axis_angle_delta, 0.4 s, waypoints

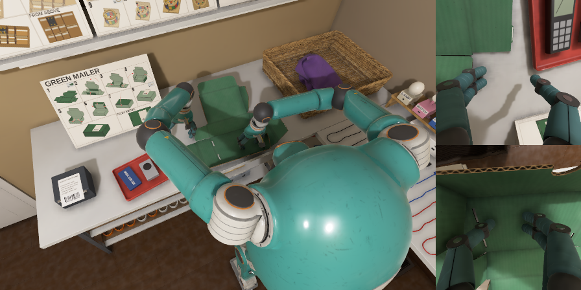R 410 -31 22, 14 4 -99, 2 100 4, 46, tips 0 -32 147, 12 31 148, -12 31 147. L 552 241 35, -8 20 -98, 4 98 19, 75, tips 0 47 146, 12 -45 147, -12 -46 146. Base. Camera -119 346 936, 52 -22 -83, -37 -93 2

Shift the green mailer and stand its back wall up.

right position: -0.1 -1.3 0.2; rotation: 1.00 0.06 0.02 1.3; gripper: 4.7; thumb: 0.0 -0.1 0.0; index: 0.0 0.0 -0.1; middle: 0.0 0.1 0.0
left position: -0.4 -1.8 -0.1; rotation: 0.67 -0.74 0.00 0.5; gripper: 7.5; thumb: 0.0 0.0 0.0; index: 0.0 -0.2 0.0; middle: 0.0 0.1 0.0
